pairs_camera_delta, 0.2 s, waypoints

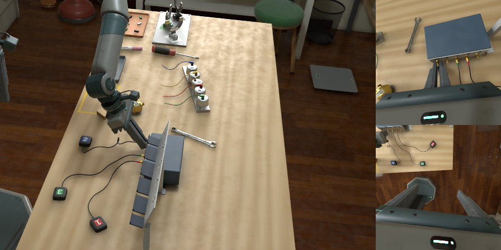R -458 -27 1171, -8 78 63, -27 59 -76, 128. L -145 59 1671, 44 68 58, -9 68 -73, 7. Camera 1136, 8 -78 -63

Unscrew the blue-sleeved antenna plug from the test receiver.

R: position x=+0 y=+0 z=+0 rotation rx=+0.0 ry=+0.0 rz=+0.1 | L: position x=+0 y=-1 z=+0 rotation rx=-23.6 ry=-3.3 rz=+0.4 grip=-7
